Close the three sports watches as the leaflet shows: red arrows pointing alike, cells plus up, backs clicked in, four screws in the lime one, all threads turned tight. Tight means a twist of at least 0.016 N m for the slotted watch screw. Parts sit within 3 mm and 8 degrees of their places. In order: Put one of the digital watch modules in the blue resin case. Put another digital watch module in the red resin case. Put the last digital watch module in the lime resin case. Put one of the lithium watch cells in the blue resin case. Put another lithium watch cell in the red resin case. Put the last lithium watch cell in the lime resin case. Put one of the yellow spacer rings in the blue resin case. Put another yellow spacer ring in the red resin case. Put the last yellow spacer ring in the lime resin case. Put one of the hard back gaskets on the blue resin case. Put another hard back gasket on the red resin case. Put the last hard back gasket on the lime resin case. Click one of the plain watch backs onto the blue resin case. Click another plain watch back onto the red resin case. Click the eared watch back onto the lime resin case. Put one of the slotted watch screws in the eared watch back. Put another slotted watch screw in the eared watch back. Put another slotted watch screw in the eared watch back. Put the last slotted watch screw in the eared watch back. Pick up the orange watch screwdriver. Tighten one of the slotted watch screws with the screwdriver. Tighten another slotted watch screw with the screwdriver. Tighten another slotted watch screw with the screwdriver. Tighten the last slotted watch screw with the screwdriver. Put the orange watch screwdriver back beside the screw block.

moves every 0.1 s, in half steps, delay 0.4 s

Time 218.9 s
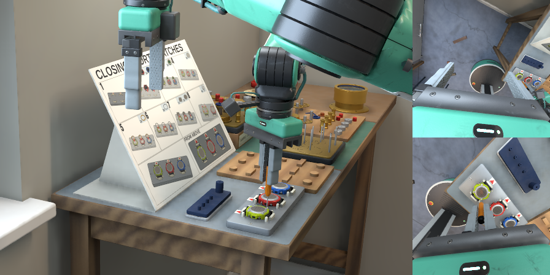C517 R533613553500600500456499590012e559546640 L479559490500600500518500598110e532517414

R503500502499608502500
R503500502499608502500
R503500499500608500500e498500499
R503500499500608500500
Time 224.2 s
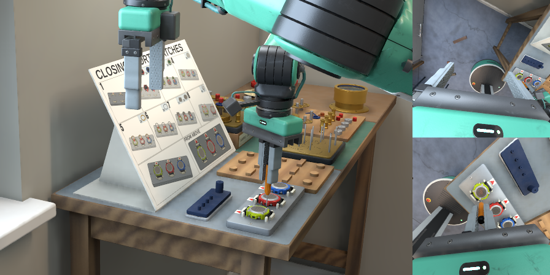C517 R533612553500600500435500576012e559546641 L479559490500600500518500598110e532517414

hold
hold
R503504499
R503508499
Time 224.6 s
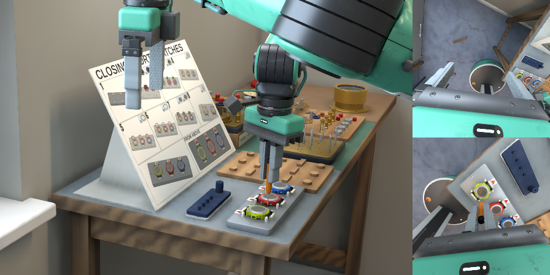C517 R533612552500600500437500578012e559546640 L479559490500600500518500598110e532517414

hold
hold
hold
hold
R501500503
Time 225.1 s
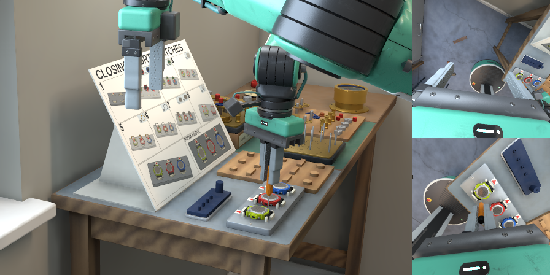C517 R533613552500600500437500578012e559547640 L479559490500600500518500598110e532517414

R498500506
R501502503
hold
R504500498
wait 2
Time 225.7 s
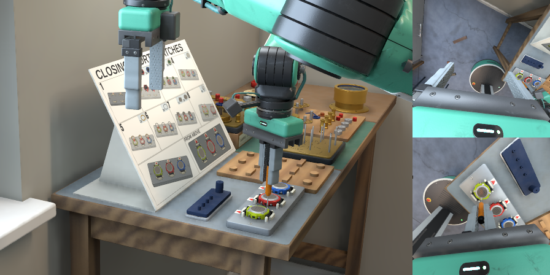C517 R533613553500600500437500578012e559547640 L479559490500600500518500598110e532517414

hold
R503502499500546500500e501498503
R502502501500592500500
R502502501500608500500
R502502501500608500500e501500503
